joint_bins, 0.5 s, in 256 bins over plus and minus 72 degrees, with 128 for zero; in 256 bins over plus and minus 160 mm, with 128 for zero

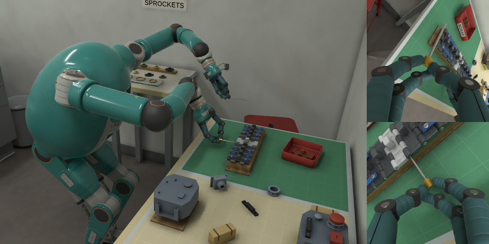R joints 112 40 -75 109 -129 94 44, 562 -6 35, 58 -6 -81, -55 -77 -34, 0, tips 0 -7 143, 12 14 146, -12 -3 142. L joints 87 98 -50 130 -106 48 14, 545 220 122, 61 -35 -71, 36 -67 65, 0, tips 0 8 145, 12 -13 146, -12 3 144. Torso joints 336. Base. Camera 740 -1138 675, -24 86 -45, 96 29 2

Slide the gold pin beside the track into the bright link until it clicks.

128 128 128 123 128 125 124 0 128 128 128 128 128 128 128 128 128 128 128 128 128 128 128 128 0 128 128 128 128 128 128 128 128 128 128 128 128 128
